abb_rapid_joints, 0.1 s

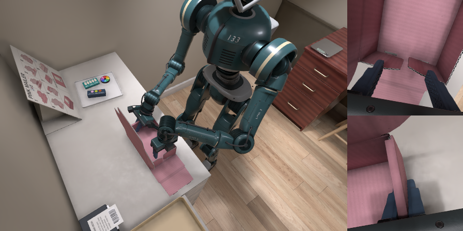R joints 13 3 -29 91 -7 -76 31, 497 -95 22, 49 -2 -87, -3 -100 1, 10. L joints 40 21 -49 89 39 -99 -46, 483 120 93, 9 0 -100, -100 1 -9, 68. Torso joints 469. Base. Camera 737 461 977, -39 -44 -81, -79 61 5
T_ROB_R: MoveAbsJ [12.9,2.9,-29.0,90.8,-6.7,-75.7,31.5], vmax, fine, tool0;
T_ROB_R: g_MoveTo 9.5;
T_ROB_L: MoveAbsJ [40.4,20.6,-48.9,89.4,39.5,-99.0,-45.6], vmax, fine, tool0;
T_ROB_L: g_MoveTo 68.1;
Set_torso [469.0];
Set_base [0.0,0.0,0.0];

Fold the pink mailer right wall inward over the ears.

T_ROB_R: MoveAbsJ [13.1,2.7,-29.4,86.7,-7.5,-72.4,32.2], vmax, fine, tool0;
T_ROB_R: g_MoveTo 6.7;
T_ROB_L: MoveAbsJ [38.4,22.6,-45.9,95.0,36.9,-99.1,-37.3], vmax, fine, tool0;
T_ROB_L: g_MoveTo 69.8;
Set_torso [467.3];
Set_base [0.1,0.0,0.0];
